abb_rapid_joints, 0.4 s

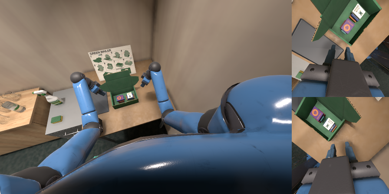R joints -1 18 104 17 -106 -43, 572 -147 222, 25 29 -93, 77 -64 1, 32. L joints 4 27 90 17 -112 -58, 593 190 211, 8 -27 -96, -88 -47 5, 32. Torso joints 761. Base. Camera 93 -20 869, 47 -15 -87, -30 -95 0
T_ROB_R: MoveAbsJ [-0.7,18.3,103.7,17.1,-106.3,-42.8], vmax, fine, tool0;
T_ROB_R: g_MoveTo 31.8;
T_ROB_L: MoveAbsJ [3.9,26.7,89.8,16.9,-111.8,-58.5], vmax, fine, tool0;
T_ROB_L: g_MoveTo 32.3;
Set_torso [760.7];
Set_base [0.0,0.0,0.0];

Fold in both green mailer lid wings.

T_ROB_R: MoveAbsJ [-0.8,34.8,78.0,20.7,-106.2,-68.1], vmax, fine, tool0;
T_ROB_L: MoveAbsJ [5.8,44.5,60.8,20.1,-106.7,-86.6], vmax, fine, tool0;
T_ROB_L: g_MoveTo 32.7;
